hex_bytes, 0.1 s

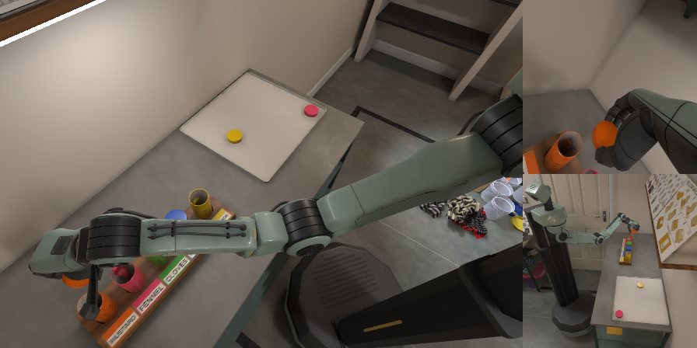R -366 618 154, -17 99 3, -98 -17 12, 51, tips 20 20 149, 30 90 150, 7 90 150, -14 51 67. Base. Camera 822, 3 83 56, 100 -4 0

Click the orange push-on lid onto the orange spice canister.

8218038457FB8007F9AFB800800800800800800800800800800800800800800800
